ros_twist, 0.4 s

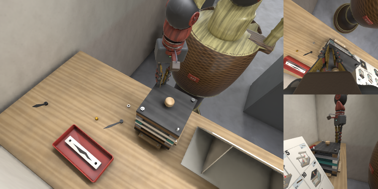R 423 -78 197, -1 0 -100, -65 76 0, 11. Base. Camera 813 65 695, -48 -27 -83, -60 80 8

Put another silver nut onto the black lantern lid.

twist: {linear: {x: -0.002, y: 0.000, z: 0.000}, angular: {x: 0.00, y: 0.00, z: -1.12}}
gripper: {position: 0.026}
cmd_vel: {linear: {x: 0.000, y: 0.000}, angular: {z: 0.000}}
